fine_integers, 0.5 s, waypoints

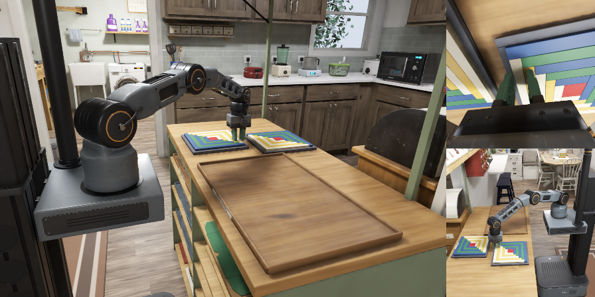R 595 354 37, 0 -1 -100, -100 2 0, 24. Base. Camera 103 -757 435, 33 88 -35, 94 -35 2
59542,35367,3687,21944,-22397,46,2393,0,0,0

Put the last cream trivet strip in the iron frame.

59571,34421,6703,21936,-22378,30,6565,-1,1,-1
